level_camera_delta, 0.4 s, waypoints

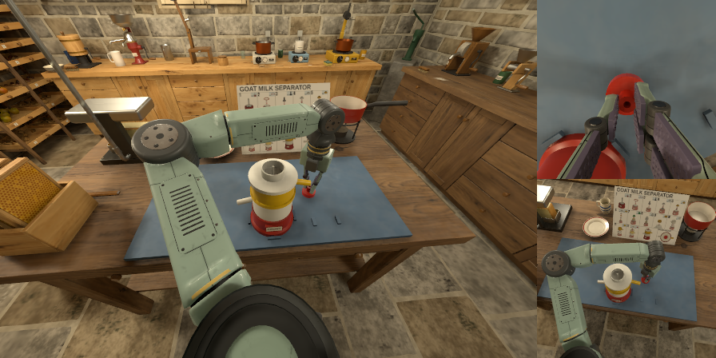R 143 451 423, 1 100 0, 87 -1 -49, 15. Base. Head -5 45. Camera 528, 0 71 71, 100 0 0

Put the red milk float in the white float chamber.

R470359481500500500485
